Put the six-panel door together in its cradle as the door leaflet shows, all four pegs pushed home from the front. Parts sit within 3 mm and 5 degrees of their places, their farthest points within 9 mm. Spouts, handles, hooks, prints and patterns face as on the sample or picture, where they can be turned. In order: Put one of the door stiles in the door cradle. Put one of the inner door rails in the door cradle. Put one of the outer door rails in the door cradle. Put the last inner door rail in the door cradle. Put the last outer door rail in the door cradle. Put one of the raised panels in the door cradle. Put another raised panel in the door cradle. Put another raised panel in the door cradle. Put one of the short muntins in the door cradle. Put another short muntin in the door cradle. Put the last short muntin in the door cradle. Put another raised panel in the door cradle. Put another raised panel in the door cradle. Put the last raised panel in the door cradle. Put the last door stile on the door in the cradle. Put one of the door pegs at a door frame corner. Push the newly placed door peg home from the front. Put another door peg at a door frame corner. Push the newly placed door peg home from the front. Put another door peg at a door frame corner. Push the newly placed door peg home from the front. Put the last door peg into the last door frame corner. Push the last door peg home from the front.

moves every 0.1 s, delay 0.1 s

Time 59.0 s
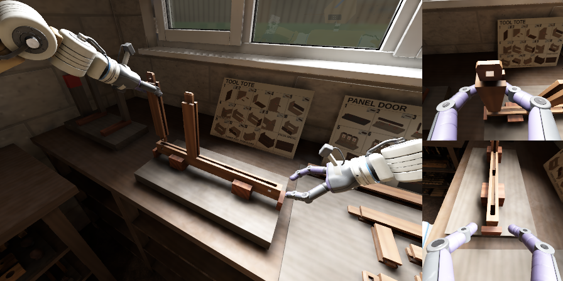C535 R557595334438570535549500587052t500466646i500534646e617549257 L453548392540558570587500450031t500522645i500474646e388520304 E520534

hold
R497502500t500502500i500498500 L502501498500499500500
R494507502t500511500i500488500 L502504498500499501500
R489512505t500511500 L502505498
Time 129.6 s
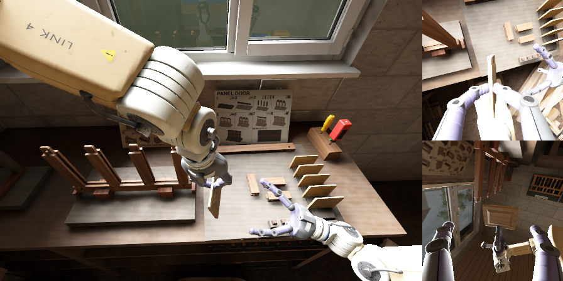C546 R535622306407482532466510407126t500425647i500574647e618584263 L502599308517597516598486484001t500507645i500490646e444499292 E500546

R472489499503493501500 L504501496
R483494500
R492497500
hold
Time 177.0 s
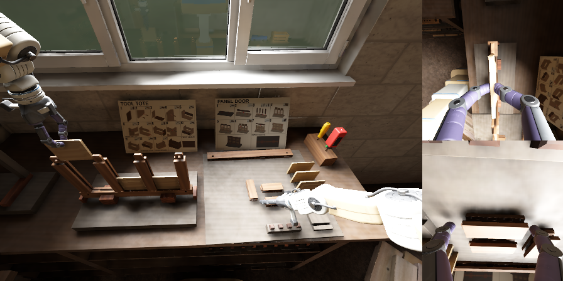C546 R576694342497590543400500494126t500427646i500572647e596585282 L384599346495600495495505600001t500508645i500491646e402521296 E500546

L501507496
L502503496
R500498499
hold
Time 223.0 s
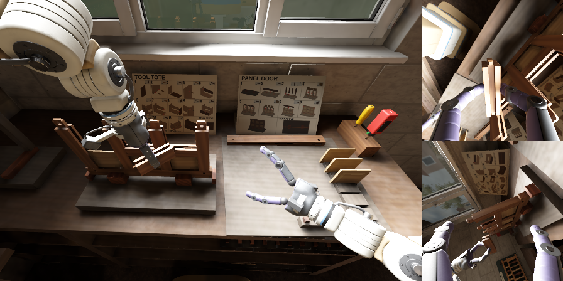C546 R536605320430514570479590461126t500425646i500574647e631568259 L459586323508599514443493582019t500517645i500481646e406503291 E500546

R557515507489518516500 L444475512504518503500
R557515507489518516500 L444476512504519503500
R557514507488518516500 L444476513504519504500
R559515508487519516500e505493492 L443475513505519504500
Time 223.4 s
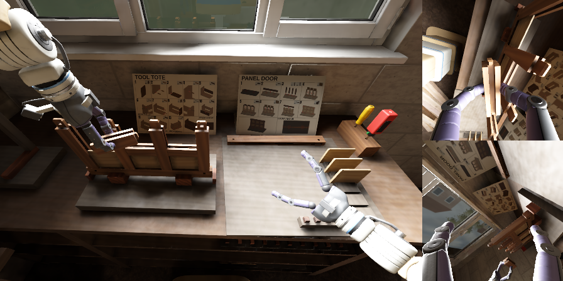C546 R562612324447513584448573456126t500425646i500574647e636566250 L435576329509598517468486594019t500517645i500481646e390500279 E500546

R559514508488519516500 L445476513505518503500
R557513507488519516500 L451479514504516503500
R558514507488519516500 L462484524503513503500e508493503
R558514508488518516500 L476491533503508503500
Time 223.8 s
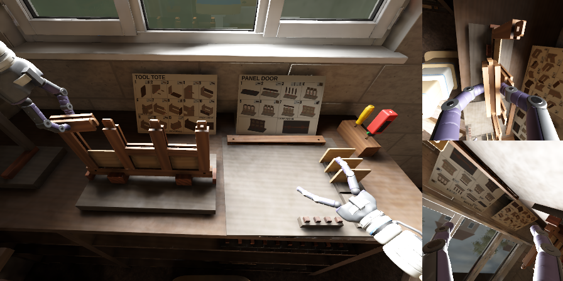C546 R589619328468519593421548463126t500425646i500574647e638562246 L411566335511597521495480598019t500517645i500481646e382500271 E500546

R560514509487519516500 L488499537502504502500
R558514508487518516500 L498506531
R557513507488518516500 L501511518
R552512506489517514500 L501511506
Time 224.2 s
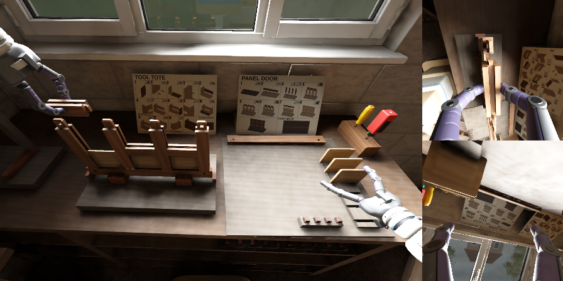C546 R612626331485530594406525477126t500425646i500574647e640557243 L404565348511597522503478597019t500517645i500481646e391499279 E500546

R542512504491514511500 L500506500
R532513503493511509500
R516514502496506505500
R504512500
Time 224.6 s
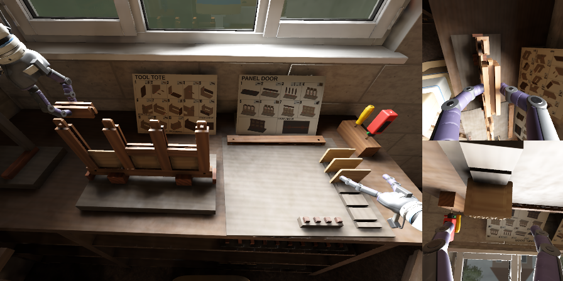C546 R633632334499542591400503497126t500425646i500574647e641555243 L405569351510597522503478597019t500517645i500481646e391501281 E500546

R500507499
L499499498
hold
hold
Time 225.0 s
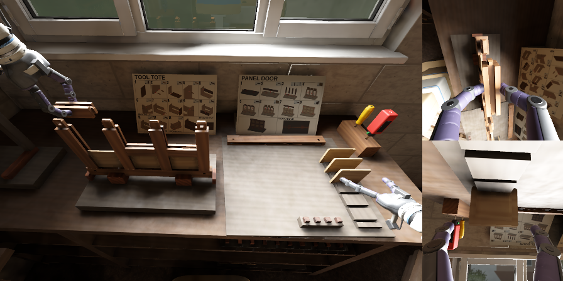C546 R636637334501544590400500501126t500425646i500574647e640558244 L405569351510597522503477597019t500517645i500481646e391501281 E500546

hold
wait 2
R499498500
hold
hold
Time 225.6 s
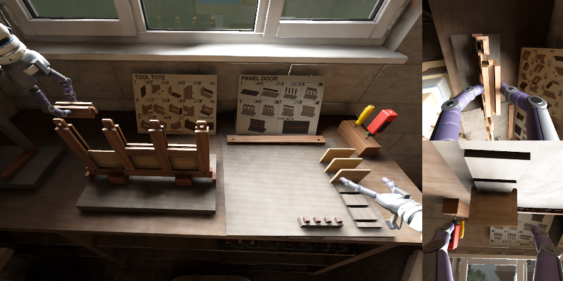C546 R636637335501544590400501501126t500425646i500574647e640558244 L405569351510597522503477597019t500517645i500481646e391501281 E500546

R499499499 L499500498t500471484
R499501502 L499505499497500500500
R498505506 L499510499494499500500
R499510513 L500513499495499500500
R499514517499500501500e491515517 L500515499497499500500
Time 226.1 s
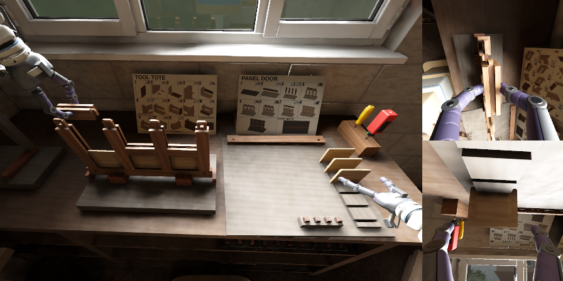C546 R636638336501544590400501500126t500425646i500574647e639559246 L405572352510598518502482598019t500517645i500481646e394502284 E500546

R499512516e491514517 L499517498
R499510514 L499518498
R499508510 L499516497
R499505506 L499512498
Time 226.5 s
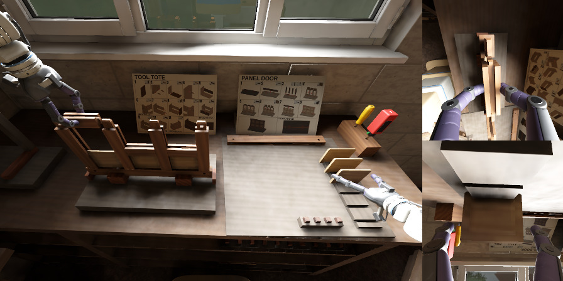C546 R636644343500545590400499500126t500425646i500574647e635566251 L405579351509598515501484599019t500517645i500481646e393506285 E500546

R499502503 L499509498
L499506498
hold
hold
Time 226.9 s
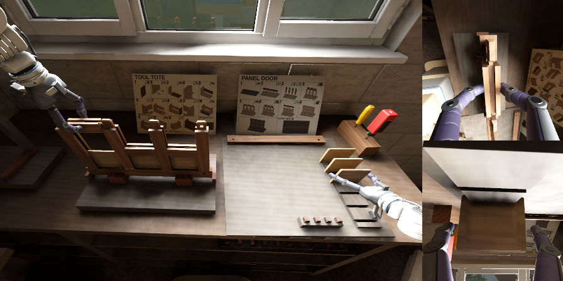C546 R636647346500545589400499500126t500425646i500574647e634568253 L405584351510598516501484599019t500517645i500481646e391508285 E500546

hold
Rt500512500i500488500 L499507498
L499515498
Rt500510500i500490500 L498524498502501501500
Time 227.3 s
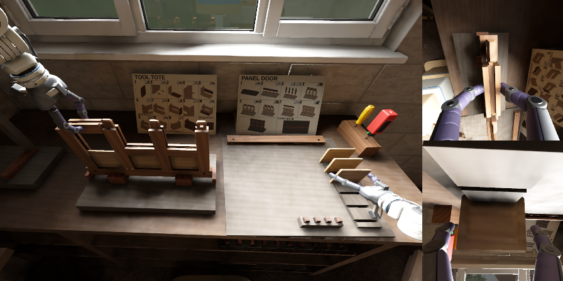C546 R636646346500545589400500500126t500426646i500574647e634568253 L405584351510598516501484599019t500517645i500481646e391509286 E500546

Rt500506502i500490502 L498530498
Rt500519503i500469503 L498533497502500501500
Rt500534501i500448497 L498533498503500501500
Rt500538499i500444494 L499531498
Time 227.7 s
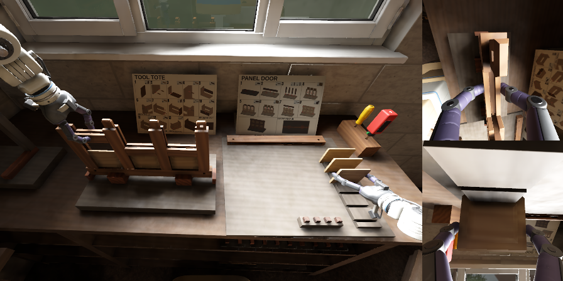C546 R636646346500545589400500500107t500437647i500561648e633568253 L405596351508598518502482598019t500517645i500481646e387515286 E500546

Rt500539497i500444492 L498529497502500500500
Rt500535498i500448494 L498523497
Rt500531499i500452496 L498517498
Rt500527500i500459498 L499512498e501511504
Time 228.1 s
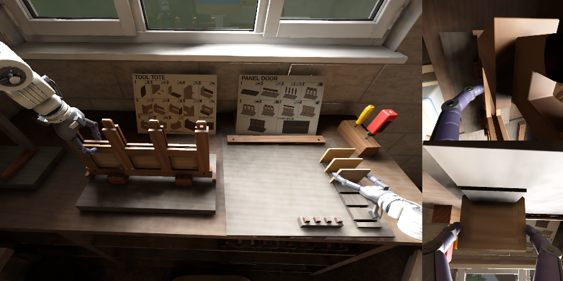C546 R636646346500545589400500500105t500439647i500561648e634568253 L405608351508597521502479598019t500517645i500481646e385521286 E500546

Rt500522501i500466500 L499508498e500511503
R499498499t500519502i500472501
Rt500516502i500476501 L498505498499500501500
Rt500514501i500479501 L498502499497500501500
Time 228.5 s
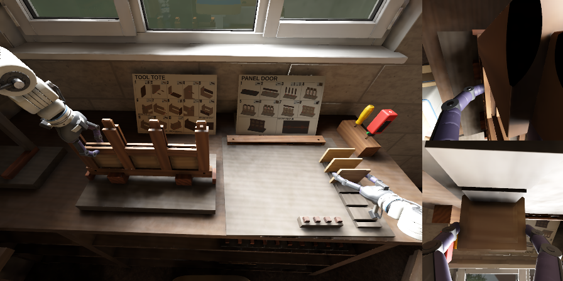C546 R636646346500545589400499500106t500438647i500561648e633568254 L405610352508597521502478598019t500517645i500481646e384524287 E500546

Rt500513501i500480501 L498500499496500500500
L499499499497500500500
Ri500480502
Rt500513502i500482502
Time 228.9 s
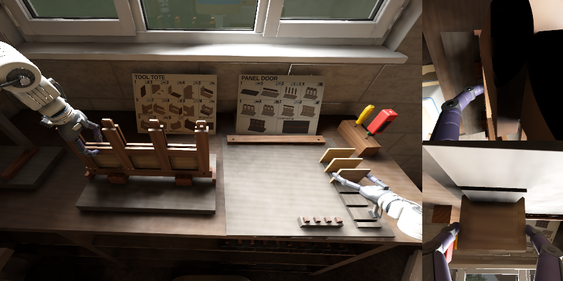C546 R636646346500545589400500500107t500438646i500561648e634568253 L405610351508598517502483598019t500517645i500481646e387523288 E500546

Rt500512502i500483502
R499497499 Lt500477489i500538480
R499491499 Lt500492497i500514495
R499483499t500513502i500482502 Lt500501500i500499500
R499472499 Lt500503500i500497500
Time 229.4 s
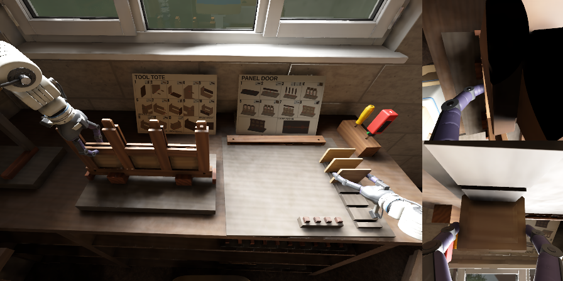C546 R636645346500545589400500500107t500438646i500561648e634567253 L405610351508598517503483599020t500518645i500481646e387523288 E500546

R498462499501499499500t500514502i500480502 Lt500504500i500496500
R491460497501496499500i500479502 Lt500511500i500490500
R482462495501491499500t500515502i500478502 L499498499t500510501
R468469491501483499500 L499492498i500494500
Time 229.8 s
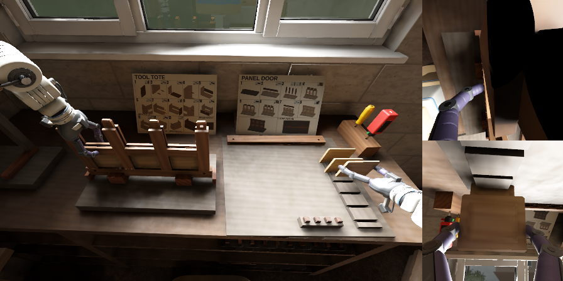C546 R635632345499544590400501499107t500438647i500561648e639556248 L405610351507598517503483599031t500524645i500476647e387523288 E500546

R456477489502477498500 L498485496
R449480487502473498500t500515501 L498476491
R445480487502471498500 L497470485
R443480486503471498500 L497472472
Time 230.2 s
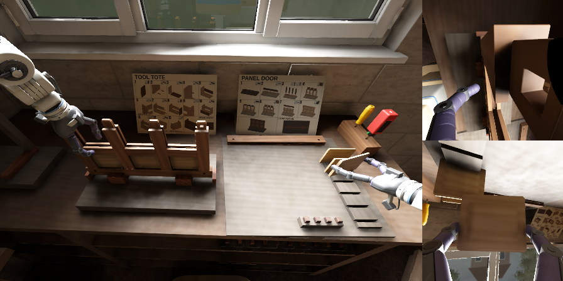C546 R617621341473543586405504468106t500438647i500561648e642549242 L404604350508598517503483598044t500531646i500470647e386520286 E500546

R443479486503470498500 L499478459499499500500
R442479486502470498500 L506479452497495500500
R443479487502471497500 L516477453495488500500e492486483
R443479488502470497500t500513502i500479502 L531478466492479500500e514475501
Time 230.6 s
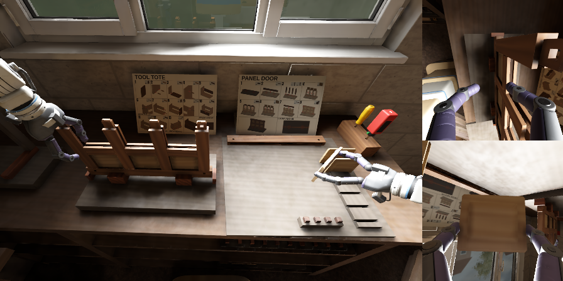C546 R592612335440542568427508432106t500438646i500561648e642547243 L405594335507598516499484599044t500531646i500470647e377515276 E500546

R443480488502470498500e494502527 L544481482489472501500e536467519
R445481489502471498500e491501533 L549484493487469501500e548471528
R444480489502471498500 L550484496487468500500e550478526
R442479488502471497500 L549484496488468500500e550483522
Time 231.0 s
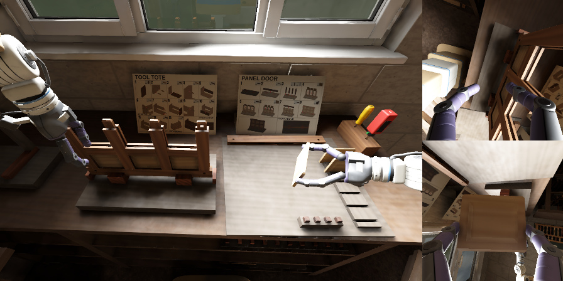C546 R569605330420542543459513410107t500438647i500561648e640547253 L419586325502600507468494595044t500531646i500470647e388503280 E500546

R440478487502471497500t500515502i500477502 L548484495488468500500e551485518
R441478487502471497500 L548485495488468500500e549491516
R442479488502471497500 L547485496489468500500e546495513
R442479488502472497500 L546486497489469500500e544498510
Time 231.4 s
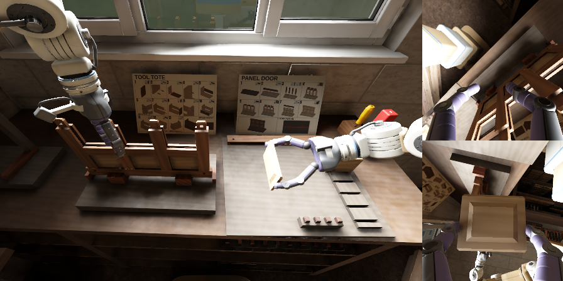C546 R541596323411546501507517402106t500438647i500561648e630546272 L444579323503599487423510563044t500531646i500470647e409496288 E500546

R442479488502473497500 L546485496489469500500e542501509
R446481488502475498500 L547485495489468500500e541503508
R455484490502479498500 L546485495489469500500e536506505
R468488492501485498500 L546485495489468500500e533507504
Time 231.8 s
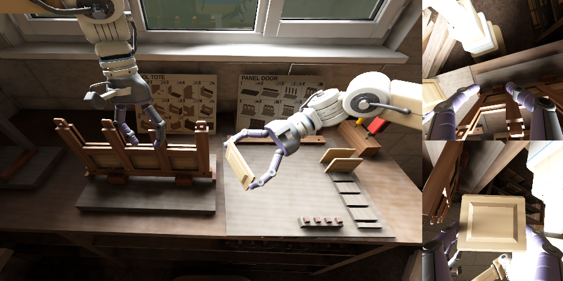C546 R517588317419549467547519414106t500438647i500561648e609539293 L465573321511596474403516519044t500531646i500470647e427496290 E500546

R481492494501492499500 L546486495489468500500e528508504
R491495496501496500500 L547485495489468500500e525509504
L545486495489470500500e520509503
L538491494491474500500e514510504
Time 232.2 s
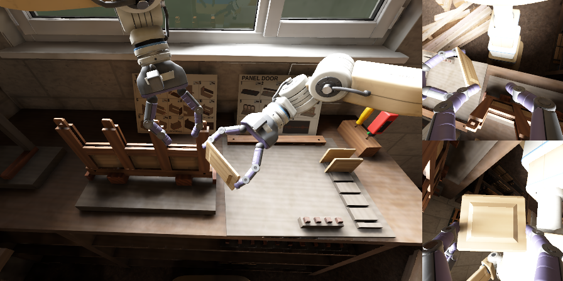C546 R507584315427551455560519422106t500438647i500561648e597535300 L486566320524591466406514469044t500531646i500470647e440498292 E500546

L530495494493479500500e507509504
L519502494496487500500e501509505
L509507494
L502506495500499499500
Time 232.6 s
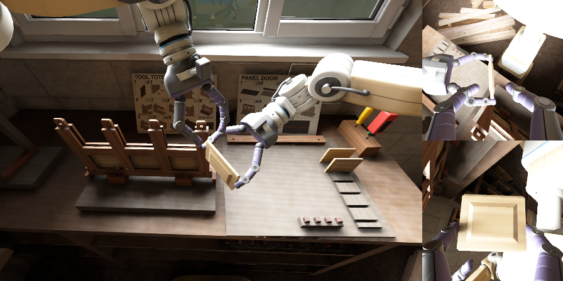C546 R507584315427551455560519422106t500438647i500561648e596535300 L500564318533588465419508442044t500531646i500470647e443502293 E500546

hold
hold
hold
hold
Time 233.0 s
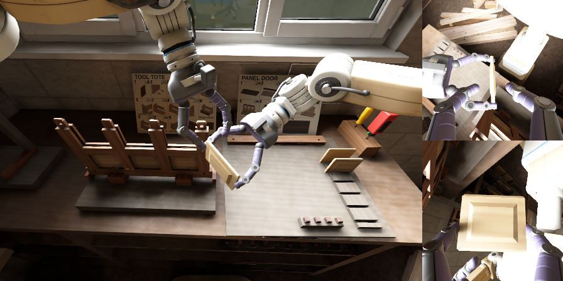C546 R507585315427551456560519422106t500438647i500561648e596535300 L501566318535587466420508440044t500531646i500470647e442503294 E500546

hold
hold
R499499498 L498500497
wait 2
L499499497
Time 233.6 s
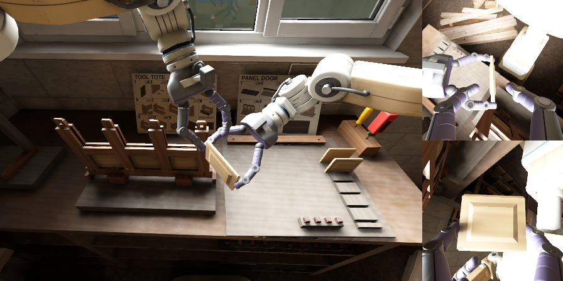C546 R507585315427551456560519422106t500438647i500561648e597535300 L501566317535587466420508440044t500531646i500470647e441503294 E500546

hold
L500502496t500495500i500505500
L502507494
L504514492500500499500t500495500i500505500
L507521489t500495500i500505500
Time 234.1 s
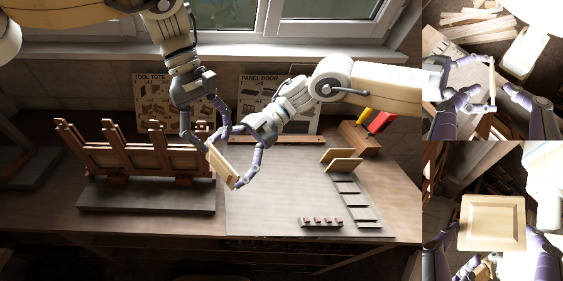C546 R507585315426551456560519422106t500438647i500561648e596535300 L502568316535587466420508440036t500526646i500474647e441504295 E500546

L508521489501500499500t500495500i500505500
L506517491t500495500i500505500
L503509494t500495500i500505500
L501502496t500495500i500505500
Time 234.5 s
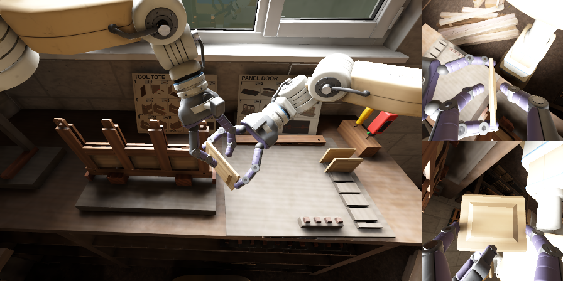C546 R507585315427551456560519422106t500438647i500561648e597535300 L506577313536587466420509440025t500520646i500479647e438511298 E500546

Lt500495500i500505500
Lt500495500i500505500
L498499498t500495500i500505500
Lt500495500i500505500
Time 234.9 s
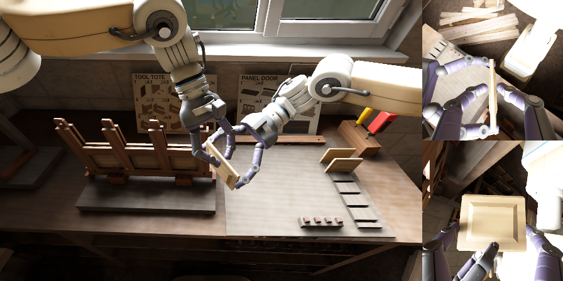C546 R507585315426551456560519422106t500438647i500561648e597535300 L506577313536587466420510440013t500514646i500485647e438512299 E500546

Lt500495500i500505500
Lt500495500i500505500
Lt500499499i500502499
Lt500488493i500519490
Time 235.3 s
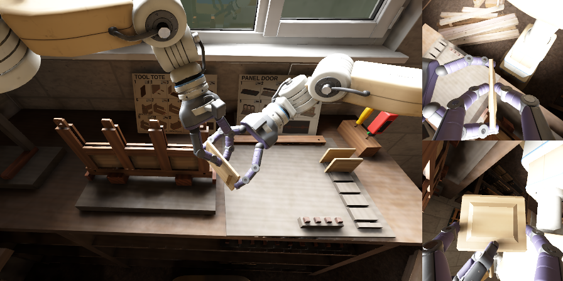C546 R507585315427551456560519422106t500438647i500561648e597535300 L506577313536587466420510440005t500510647i500488647e437512299 E500546

R499498498 Lt500476485i500535477
Lt500469479i500543467
Lt500470480i500542468
R499499498 Lt500471481i500542469
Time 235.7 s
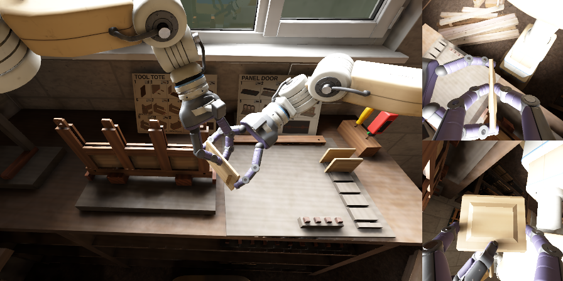C546 R507584315426551456560519422106t500438647i500561648e597535300 L506577313536587466420510440001t500508645i500490646e437512299 E500546

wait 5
L498498499
hold
hold
Rt500512501i500483501
Rt500504501i500494501
Rt500499500i500501500
Rt500497500i500504500
Rt500496500i500506500
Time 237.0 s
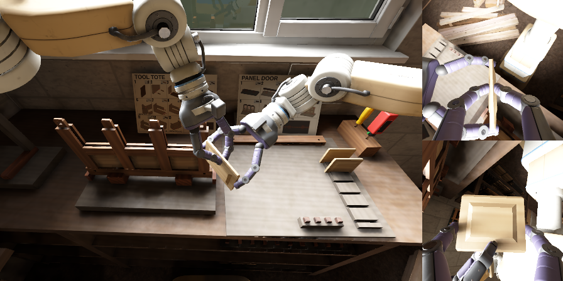C546 R507585315427551455560519422109t500436646i500561648e596535300 L506577313536587466420510440001t500508645i500490646e438512299 E500546

Rt500489500i500511500
Rt500491500
Rt500495499i500505499
Ri500501499
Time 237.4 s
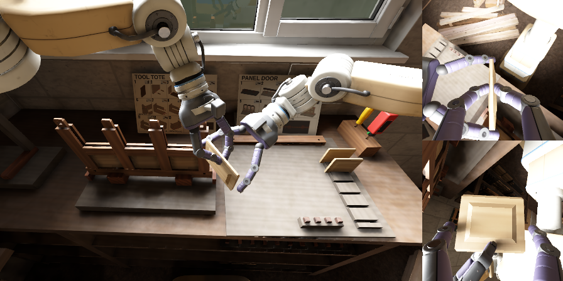C546 R507585315427551455560519422126t500425646i500572647e597535300 L506577313536587466420510440001t500508645i500490646e438512299 E500546

Rt500501500i500501499
R500498499
R504495501
R510492505
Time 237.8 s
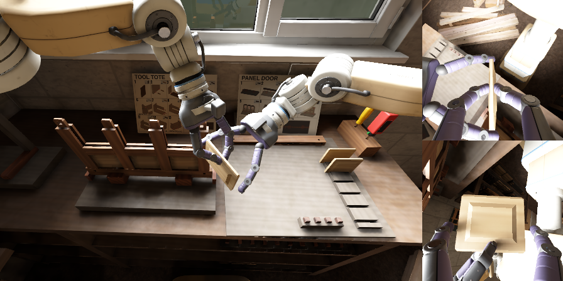C546 R507584315426551456560519422126t500425646i500573647e597535300 L506577313536587466420510440001t500508645i500490646e438512299 E500546

R521487510500501500500
R531486513499504500500 L498498498
R540497513499513501500 L495495500499497500500
R547511510498521501500 L489490504498492499500
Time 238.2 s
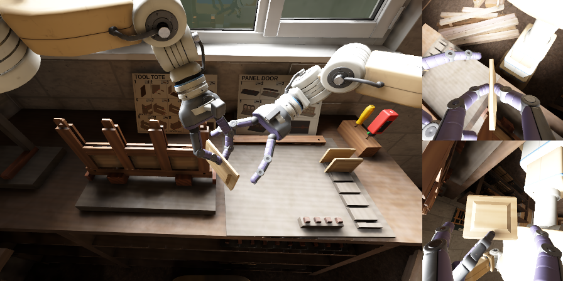C546 R516580319425551457558519421126t500426646i500574647e601531298 L506577313536587466420510440001t500508645i500490646e438512299 E500546

R553520508498526502500 L480482510497484498500
R556524509497530502500 L470473516496477496500e457496498
R556524509497531501500 L462466520494472495500e450493493
R556524509497531501500 L457463523493469495500
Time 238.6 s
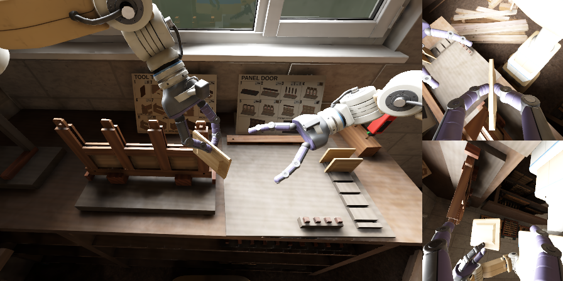C546 R538588325413548486524517404126t500426646i500574647e623541281 L498570318545585472436509424001t500508645i500490646e424511298 E500546

R557524510497531502500 L456462524493467495500
R557524510498531502500 L460464525494468496500
R557525510498532501500 L468471532495474497500
R555524509497531501500 L479481537496482497500e508486496
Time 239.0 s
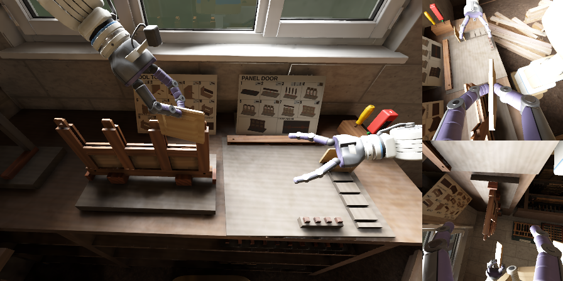C546 R564599331415546526477512403126t500426646i500574646e638546259 L481554330561578490480504402001t500508645i500490646e404510293 E500546

R556524511497531502500 L490493539498490498500e524486502
R555524511498531502500 L497504534
R556525511498532501500 L500510522
R554524510498531501500 L500512507
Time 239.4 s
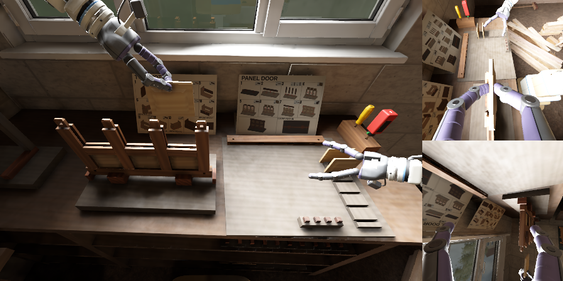C546 R589610337434546559436507423126t500426646i500574646e641547246 L475551347565576498497499400001t500508645i500490646e412505294 E500546

R552522510498531502500 L498508499
R552523510497532502500
R552524511497531501500
R551524512498530501500e495513514
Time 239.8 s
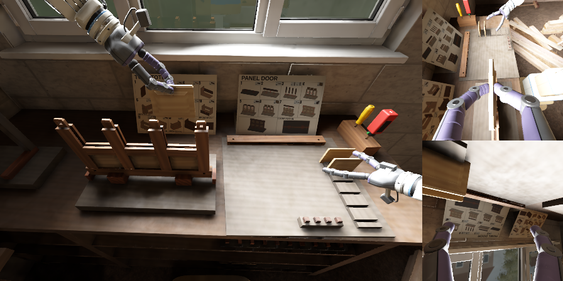C546 R614621343467548581408503461126t500426646i500574646e642549244 L475554349564576498497500400001t500508645i500490646e413507295 E500546

R541523510498525501500
R531520509499519500500
R516518505499512500500
R503514502
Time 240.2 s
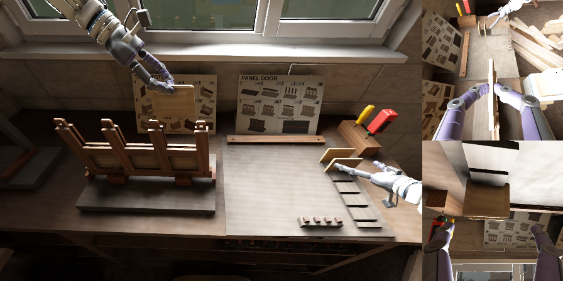C546 R635632347497550586400500496126t500426646i500574646e639554248 L475554349564577498497500400001t500508645i500490646e412507295 E500546

R499508500
R498502499 L499499498
hold
hold
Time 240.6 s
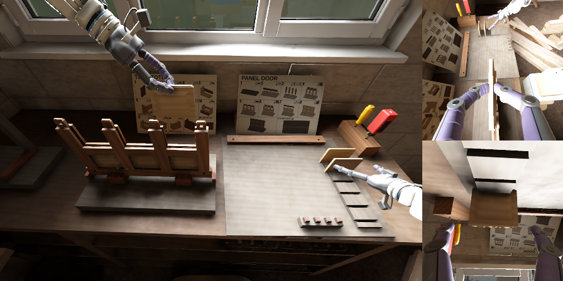C546 R636636348501551586400500501126t500426646i500574646e638557250 L475554349564577498497500400001t500508645i500490646e413507295 E500546

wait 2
R498498500 L499499497
hold
R499497500
hold
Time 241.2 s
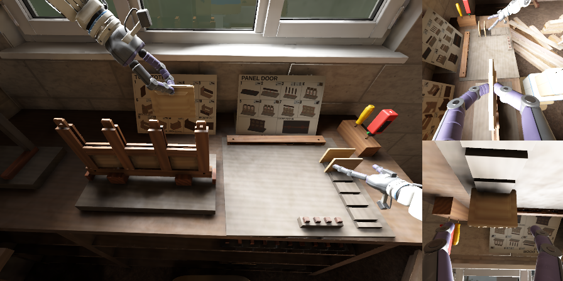C546 R636636348501551586400500500126t500426646i500574646e638558251 L475554349564577498497500400001t500508645i500490646e413507295 E500546

hold
Lt500472482i500542468
R499501501 L499502497501499500500
R499507507 L499507496503499500500
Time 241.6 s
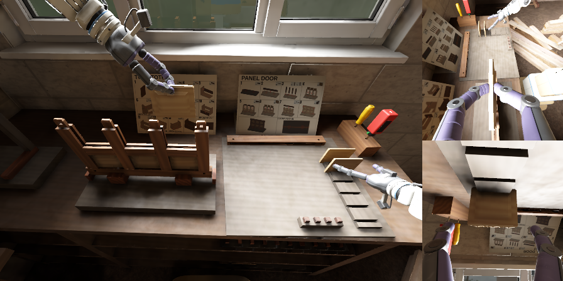C546 R636636348501551586400500500126t500426646i500574646e638557251 L475554349564577498497500400001t500508645i500490645e412507295 E500546

R498513513 L499510496503499499500
R498517518 L498512497
R499516518 L499513498
R499512513 L500515498
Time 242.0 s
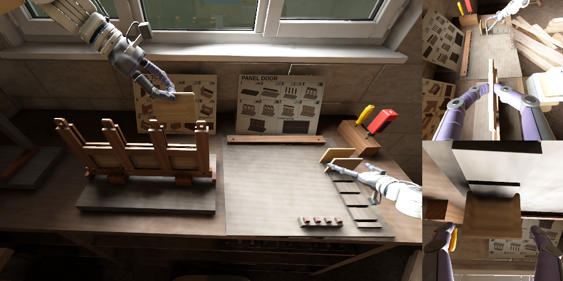C546 R636643355500551586400500500126t500426646i500574646e634564256 L475560349565576501498503400001t500508645i500490645e407512295 E500546

R499508507 L499517498
R499502502 L498513498
L498509497
L499505498
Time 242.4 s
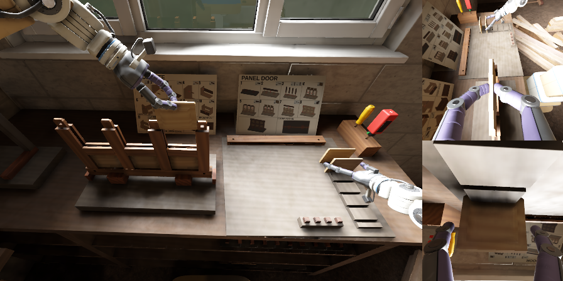C546 R636646358500551586400500500126t500426646i500574646e630568260 L475566348565576501498503400001t500508645i500490645e405516296 E500546

L499503498
hold
hold
hold
Rt500512500i500488500 L499503498
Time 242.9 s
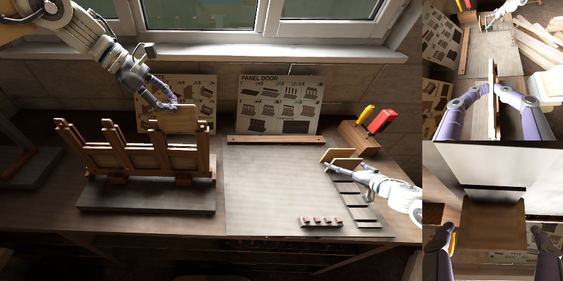C546 R636646358501551586400500500126t500426646i500574646e630568260 L475568348565576501498503400001t500508645i500490645e404518296 E500546

L499510498
Rt500510499i500490499 L499518498
Rt500506501i500489502 L498524498
Rt500519503i500467503 L498527498500499501500
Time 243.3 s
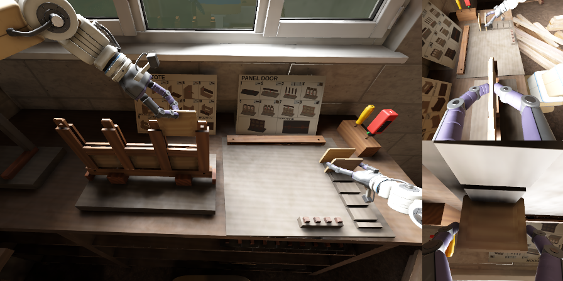C546 R636646358501551586400500500110t500437646i500563646e630568260 L476573348565576501498503400001t500508645i500490645e403521297 E500546

Rt500534502i500447497 L499527498
Rt500534501 L499522498
R499498499t500536499i500452495 L499517498
Rt500531500i500457497 L499511498
